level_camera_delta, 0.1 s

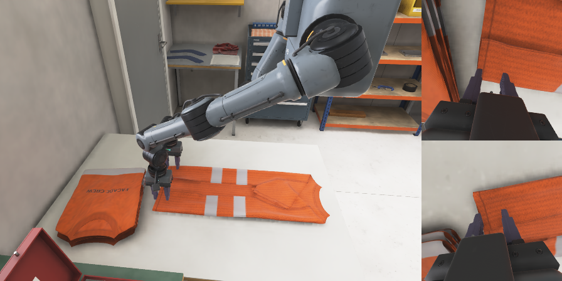R -177 816 948, 0 100 0, 99 0 -10, 38. L -199 816 764, 0 100 0, 99 0 -10, 38. Base. Camera 869, 0 58 81, 100 0 0

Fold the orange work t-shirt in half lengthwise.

R494514501501500500500 L493516502
